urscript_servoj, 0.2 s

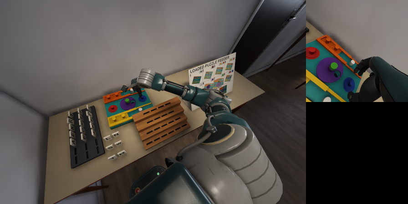R joints 29 51 -36 115 32 -77 46, 537 -220 167, 1 -1 -100, 100 -7 1, 50, tips 15 14 124, 24 79 125, 6 80 125, -10 40 66, -21 39 59. Torso joints 764. Base. Head -34 54. Camera 113 -46 695, 48 -33 -82, -57 -82 0
servoj([0.5096, 0.8908, -0.6208, 1.9994, 0.5526, -1.3419, 0.8067])
rq_move(122)
set_thumb([0.015, 0.014, 0.124])
set_index([0.024, 0.079, 0.125])
set_middle([0.006, 0.080, 0.125])
set_ring([-0.010, 0.040, 0.066])
set_little([-0.021, 0.039, 0.059])
set_torso([0.764])
set_base([0.000, 0.000, 0.0000])
set_head([-0.6021, 0.9505])

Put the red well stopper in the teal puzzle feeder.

servoj([0.4298, 1.0525, -0.5270, 2.0721, 0.6798, -1.2781, 0.7851])
set_thumb([0.015, 0.015, 0.124])
set_middle([0.006, 0.079, 0.125])
set_ring([-0.010, 0.041, 0.066])
set_base([0.000, 0.000, 0.0003])
set_head([-0.6004, 0.9506])
